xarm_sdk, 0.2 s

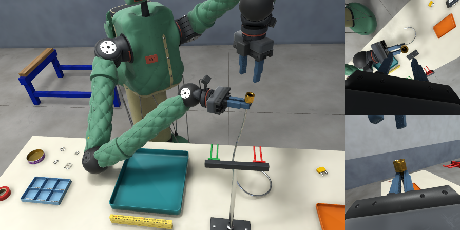R 838 -19 374, 84 53 7, 53 -85 7, 9. L 835 -18 489, 0 0 -100, 100 -1 0, 50. Camera 1350 -544 930, -70 34 -63, 50 86 -9
right.set_servo_cartesian([837.5, -18.6, 374.4, 44.0, -84.1, 167.9])
right.set_gripper_position(68)
left.set_servo_cartesian([834.8, -17.8, 488.6, 179.9, -0.3, 89.2])
left.set_gripper_position(384)

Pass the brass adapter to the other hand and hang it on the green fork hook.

right.set_servo_cartesian([841.3, -17.6, 370.3, 44.9, -84.3, 167.1])
right.set_gripper_position(2)
left.set_servo_cartesian([835.3, -14.6, 488.6, 179.9, -0.2, 88.6])
